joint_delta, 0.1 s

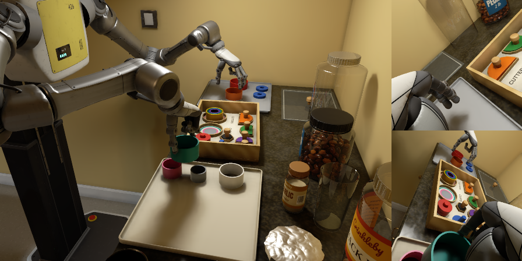R joints 47 67 -50 120 86 -55 -14, 571 -214 124, -1 -1 -100, 35 94 -1, 51, tips 12 9 134, 17 103 137, 7 48 70, -11 45 62. L joints 20 38 -9 115 37 -85 16, 626 339 96, -1 -1 -100, -97 23 0, 89, tips 10 2 134, 26 -104 136, 7 -104 135, -11 -44 71. Torso joints 864. Base. Camera 783 -948 573, -20 85 -48, 97 22 -1

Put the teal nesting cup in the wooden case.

R519439475518394489628484t500504500i500497501m500500500r500499501 L490523526458515532470500t500500500i500500500m500500500r500500500 B500500500
